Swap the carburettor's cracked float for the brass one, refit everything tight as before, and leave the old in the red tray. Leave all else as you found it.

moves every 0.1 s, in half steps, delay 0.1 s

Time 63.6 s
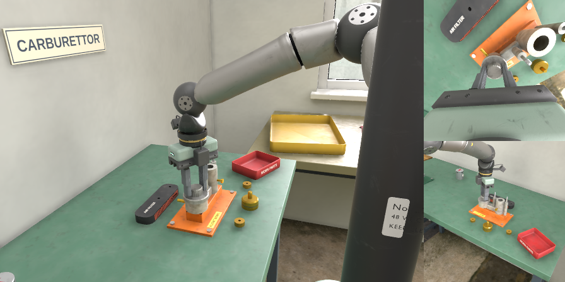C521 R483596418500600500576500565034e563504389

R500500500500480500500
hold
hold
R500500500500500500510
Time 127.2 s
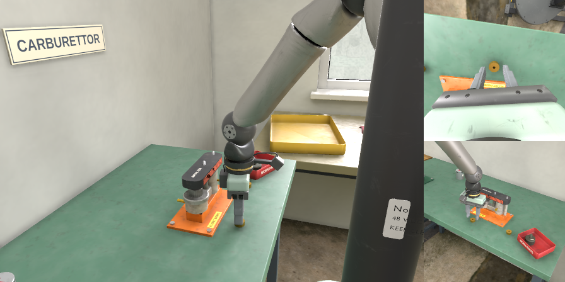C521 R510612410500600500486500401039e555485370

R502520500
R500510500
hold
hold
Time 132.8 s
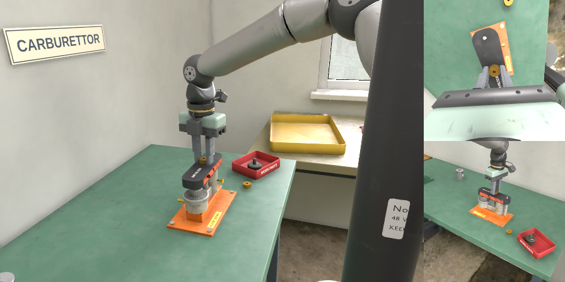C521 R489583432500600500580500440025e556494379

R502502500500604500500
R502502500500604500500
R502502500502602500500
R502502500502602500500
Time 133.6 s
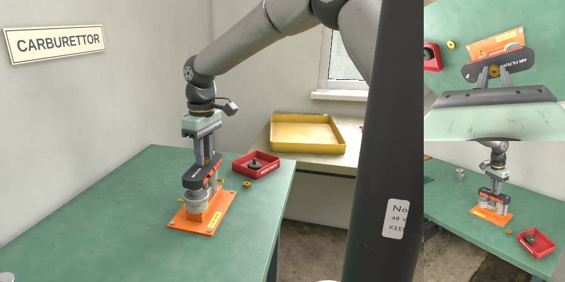C521 R489583432500600500438500422025e546489371

R502502499500604500500
R502502499500604500500
R502502499500604500500
R500502498500604500500
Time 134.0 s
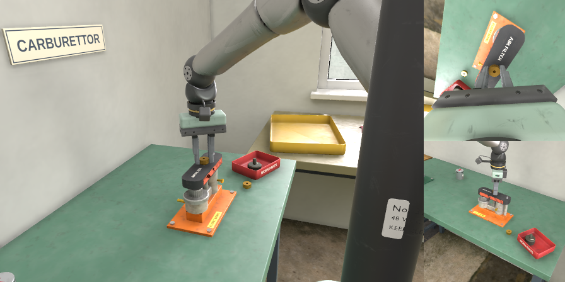C521 R489583432500600500400500491025e541488367

R500502498500604500500
R500502498500604500500
R500502500500604500500
R500502500500602500500
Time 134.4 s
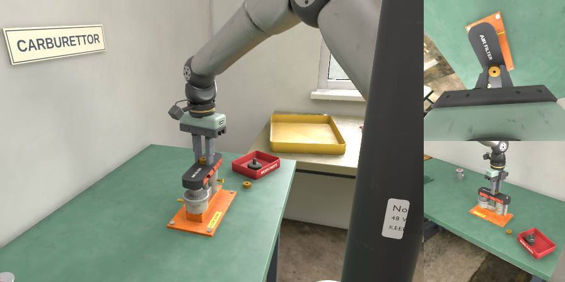C521 R489583432500600500424500565025e536488364

R500502500500602500500
R500502500500604500500
R500502500500604500500
R500502500500604500500
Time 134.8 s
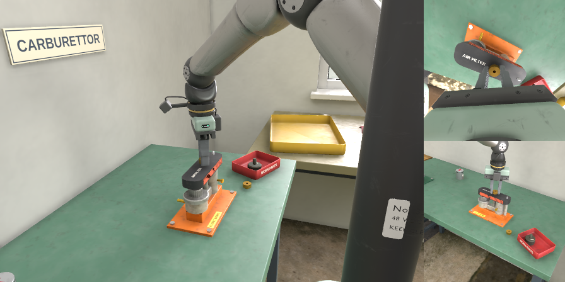C521 R489583432500600500494500600025e531488361

R500502500500604500500
R500502500500604500500
R500502500500596500500
R500502500500558500500
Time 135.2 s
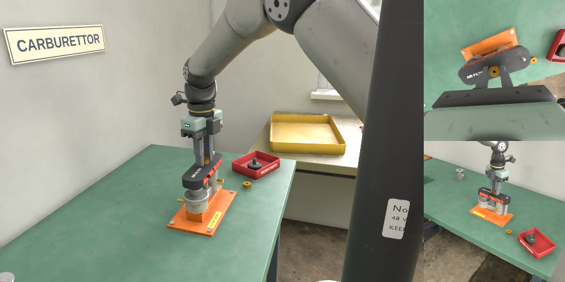C521 R489583432500600500567500574025e526490357

R500502500500520500500
hold
hold
R500502500500498500510
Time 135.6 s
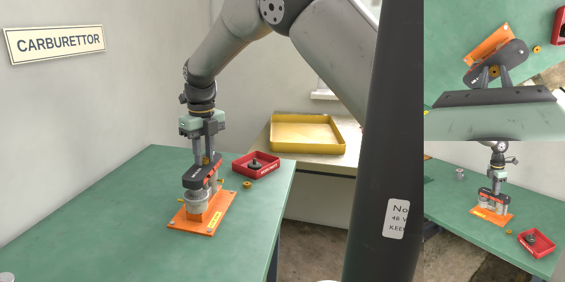C521 R489583432500600500579500562025e524490356

R500502500500498500509
R500502500500492500500
R500500500500456500500
R500500500500416500500
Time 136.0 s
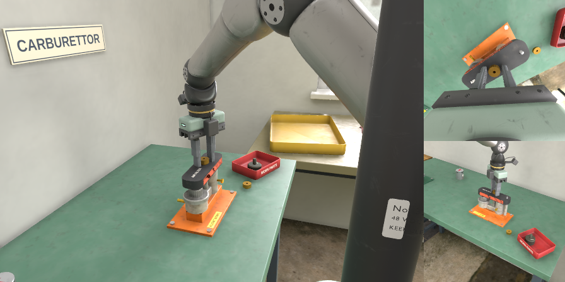C521 R489583432500600500574500567034e525490356

R500498500500400500500
R500500500500396500500
R500500500500396500500
R500500500500396500500
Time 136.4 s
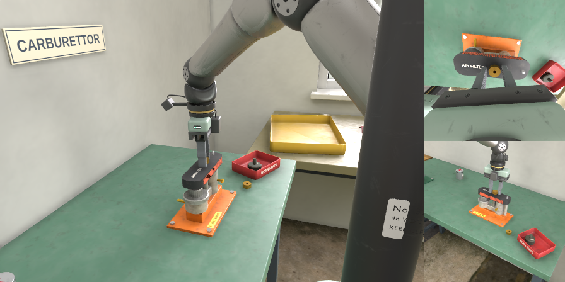C521 R489583432500600500517500599034e529489359

R500500500500396500500
R500500500500396500500
R500498500500396500500
R500498500498398500500
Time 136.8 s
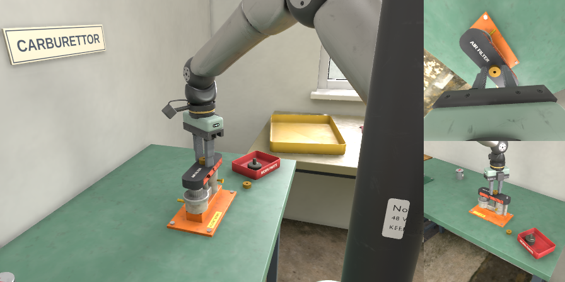C521 R489583432500600501433499574034e534488363

R500500500498398500500
R500502500500396500500
R500500500500396500500
R500500500500396500500
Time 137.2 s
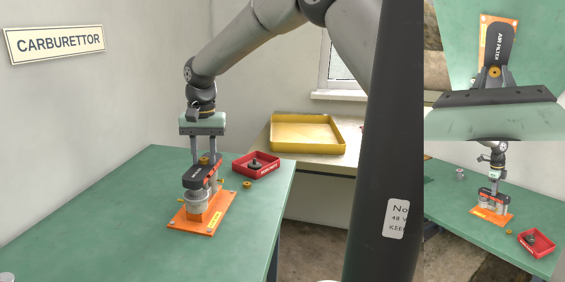C521 R489583432500600500400500503034e539488366

R500500500500396500500
R500500500500398500500
R500500500500398500500
R500500500500396500500
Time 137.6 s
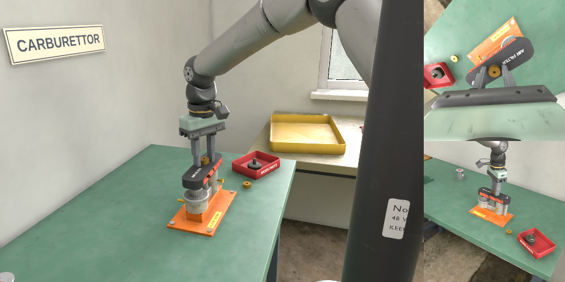C521 R489583432500600500428500431034e544489370

R500500500500396498500
R500500500500396498500
R500500500500396500500
R500500500500398500500
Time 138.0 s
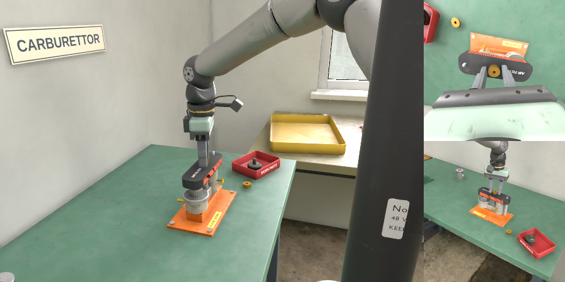C521 R489583432500600501500501400034e549490374

R500500500500398500500
R500500500500396500500
R500500500500396500500
R500502500500396498500
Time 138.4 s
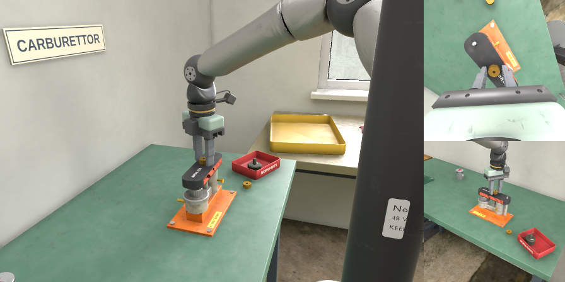C521 R489583432500600500572500430034e554492378

R500500500500396498500
R500498500500398500500
R500500500500398500500
R500500500500396500500
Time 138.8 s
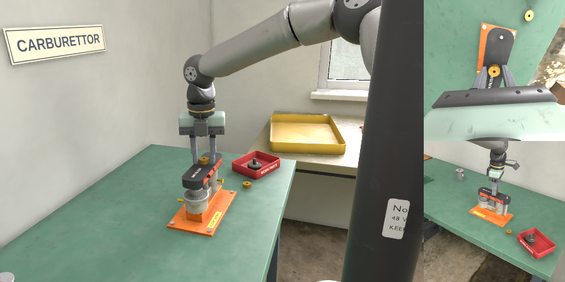C521 R489583432500600501600500503034e559496382

R500502500498396500500
R502500500500404500500
R500500500500442500500
R500500500500480500500
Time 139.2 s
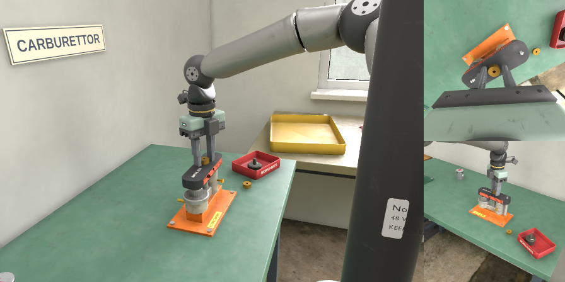C521 R489583432500600501573500569034e563500386

hold
R500500500500500500466
hold
hold
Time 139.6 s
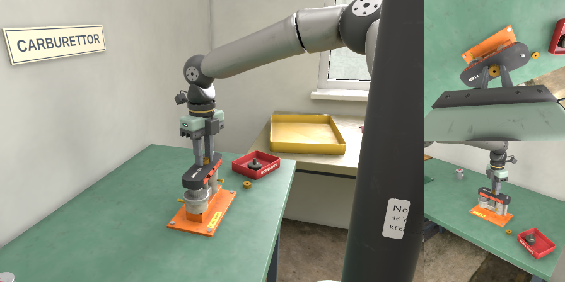C521 R489583432500600500570500572025e563500386

hold
R500500500500508500500
R500500500500546500500
R500500500500584500500
R500500500500600500500
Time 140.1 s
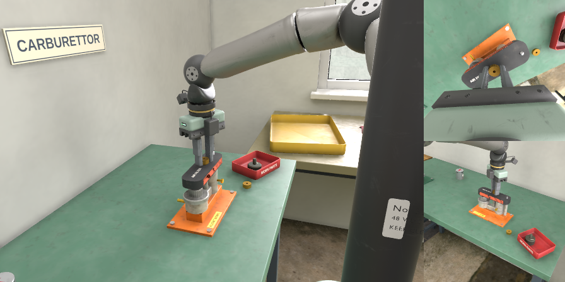C521 R489583432500600500580500560025e563499385

R500500500500604500500
R500500500500604500500e485486486
R500500500500604500500
R502500500500604500500
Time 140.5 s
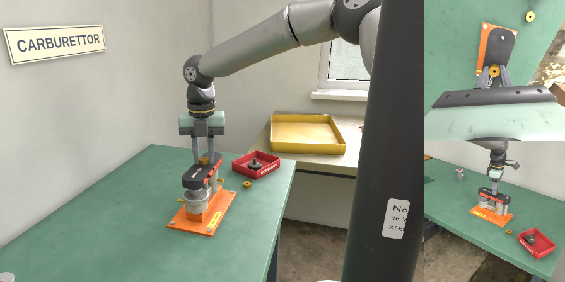C521 R489583432500600500599500486025e558495382

R502500500500604500500
R502500500500604500500
R502500500500604500500
R502500500502604500500
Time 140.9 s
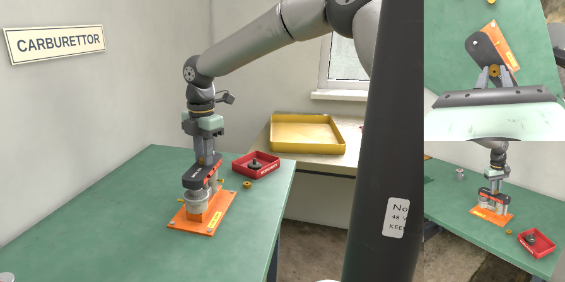C521 R489583432500600500559500419025e554492378

R502500500502602500500
R502500500502602500500
R502500500502604500500
R502500500502604500500
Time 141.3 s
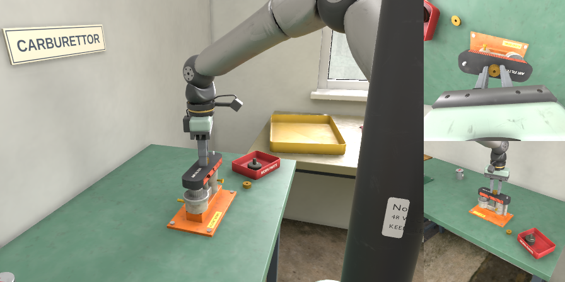C521 R489583432500600500493500400025e549490374

R502500499502604500500
R502500499502604500500
R502500499500604500500
R502500499500604500500
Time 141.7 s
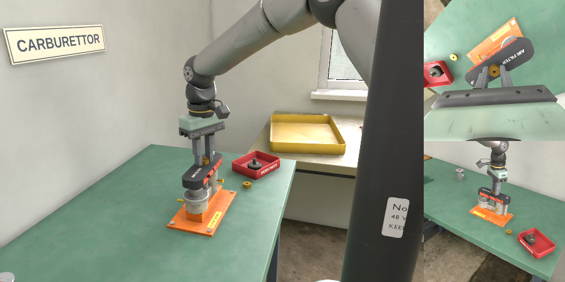C521 R489583432500600500417500444025e544489370

R502500499500602500500
R500500498500604500500
R500500498500604500500
R500500498500604500500
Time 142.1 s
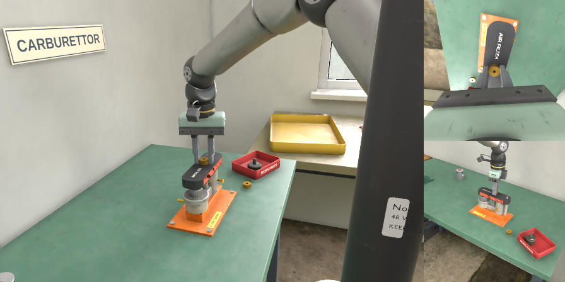C521 R489583432500600500402500521025e539488366

R500500498500602500500
R500500498500602500500
R500500498500604500500
R500500500500604500500
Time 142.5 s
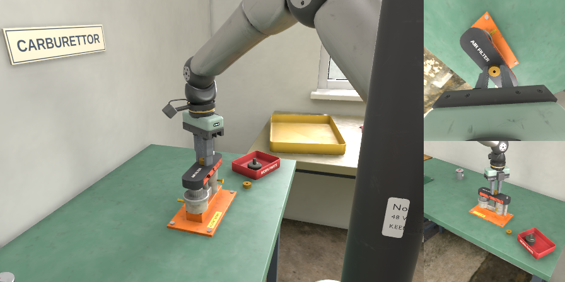C521 R489583432500600500446500584025e534488363

R500500500500604500500
R500500500500604500500
R500500500500604500500
R500500500502602500500
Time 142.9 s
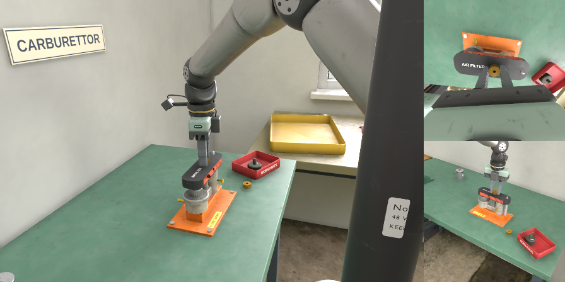C521 R489583432500600500524500597025e529489359

R500500500502596500500
R500500500502560500500
hold
hold
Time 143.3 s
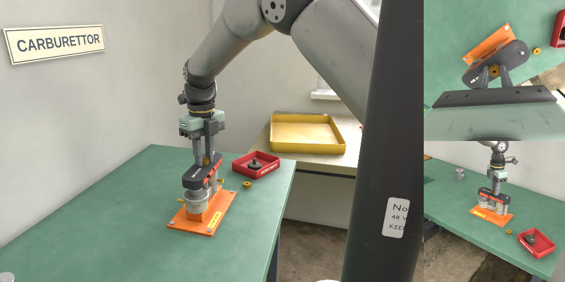C521 R489583432500600500578500563025e525490357

hold
R500500500502500500510
R500500500502500500509
hold
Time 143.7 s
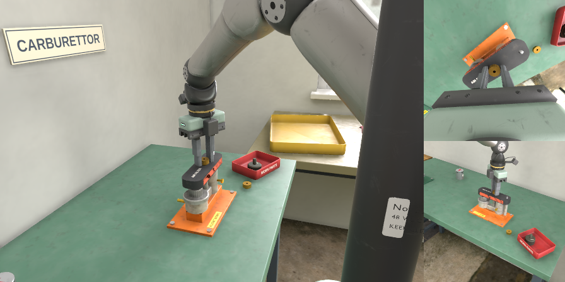C521 R489583432500600500578500562035e525490357

R500500502500500500500
R500500500500476500500
R500500500500434500500
R500500500500406500500
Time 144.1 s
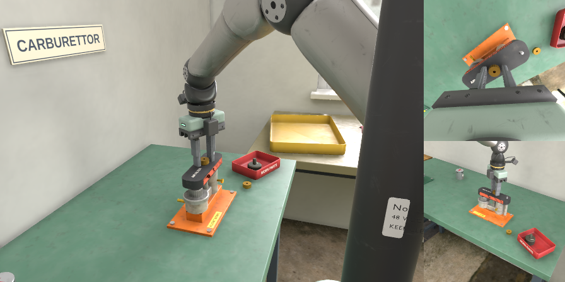C521 R489583432500600500577500564034e525489357

R500500500500396500500
R500500500500396500500
R500500500500396500500
R500500500500396500500
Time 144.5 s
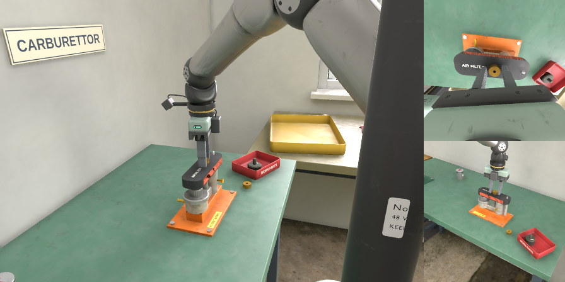C521 R489583432500600500507500600034e531488360

R500500500500396500500
R500500500500398500500
R500500500500398498500
R500500500500396498500
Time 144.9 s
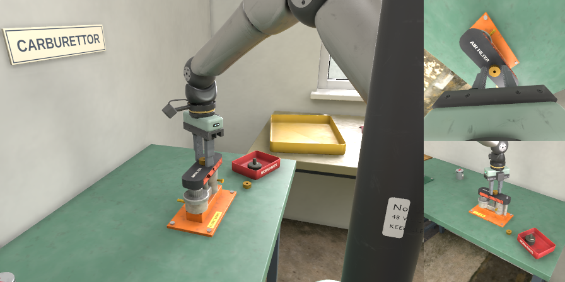C521 R489583432500600500433500574034e536488363

R500500500500396500500
R500500500498396500500
R500500500498396500500
R500500500500396500500
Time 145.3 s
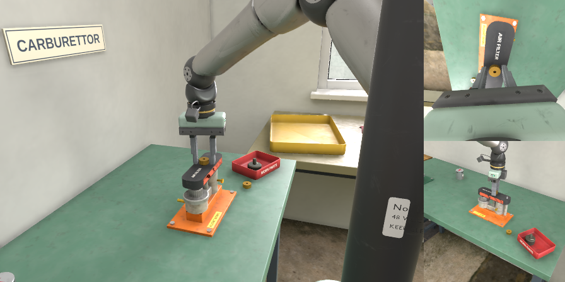C521 R489583432500600500400500503034e540488367

R500500500500398500500
R500500500500398500500
R500500500500396500500
R500500498500396500500
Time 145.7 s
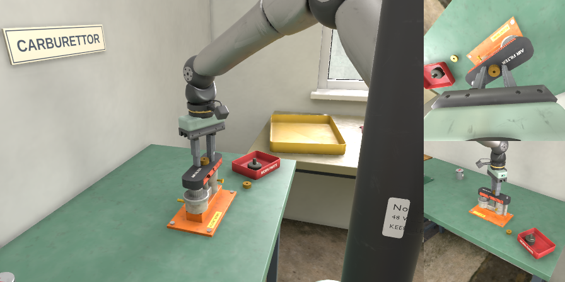C521 R489583432500600500428500430034e545489371

R500502500500398500500
R500500500500398500500
R500500500500396498500
R500500500500396498500
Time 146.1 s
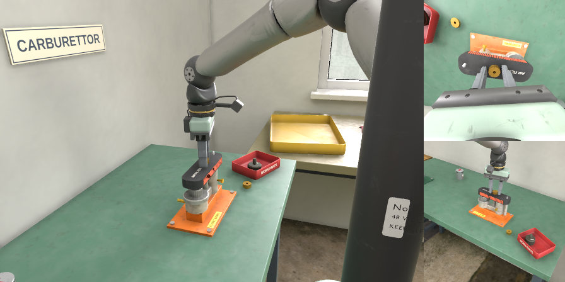C521 R489583432500600500500500400034e550490374

R500500500500396500500
R500500500500396500500
R500502500500398500500
R500500500500398500500
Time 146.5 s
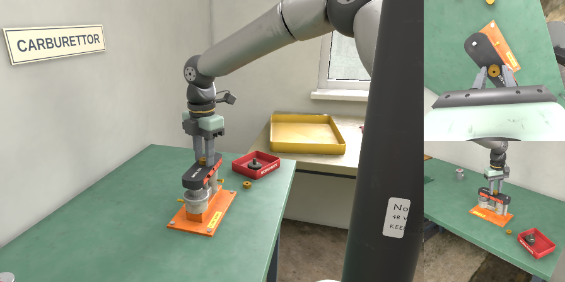C521 R489583432500600501572500431034e555493378

R500500500500396500500
R500502500500396500500
R500500500500396500500
R500500500500396500500
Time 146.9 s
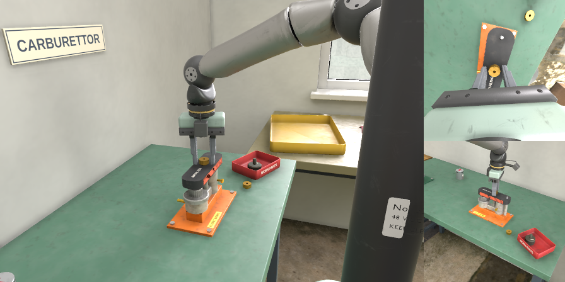C521 R489583432500600500600500503034e560496383

R500500502500396498500
R500500500500420498500
R500500500500464500500
hold
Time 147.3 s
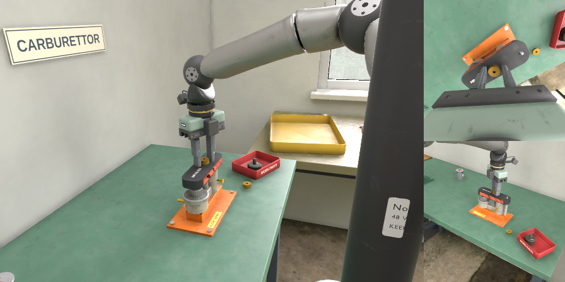C521 R489583432500600501572499569034e563500387

R500500500
R500500500500500500466
R500500500
hold
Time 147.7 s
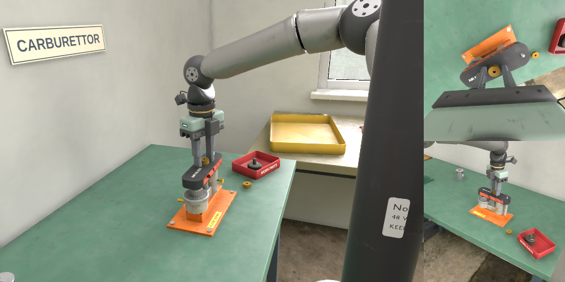C521 R489583432500600500570499571034e564500387

hold
R500500500500524500500
R500500500500568500500
R500500500500596500500
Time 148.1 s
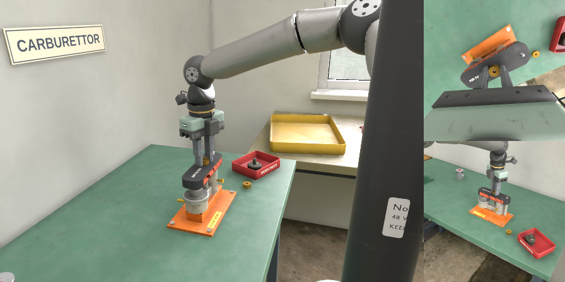C521 R489583432500600500575500566024e563500386

R500500500500602500500
R500500500500602500500
R500500500500604500500
R500500500500604502500
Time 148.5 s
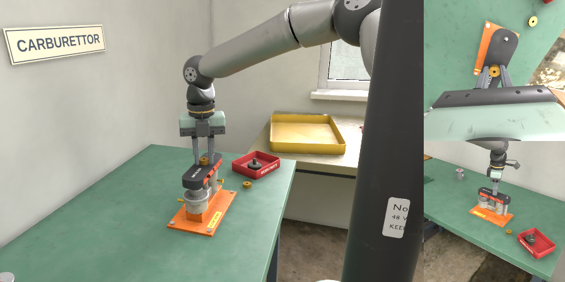C521 R489583432500600500600500496024e559496382

R502500500502604500500
R502500500502604500500
R502500500502604500500
R502500500502604500500
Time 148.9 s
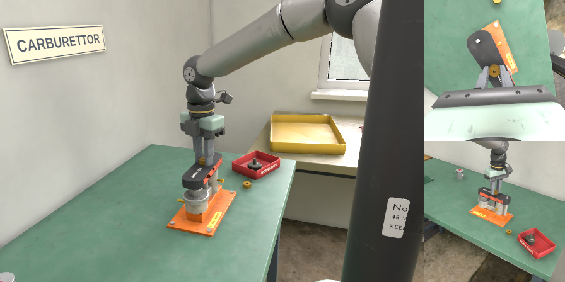C521 R489583432500600500566500425024e554493378

R502500500502602500500
R502500500502602500500
R502500500502604500500
R502500500502604500500
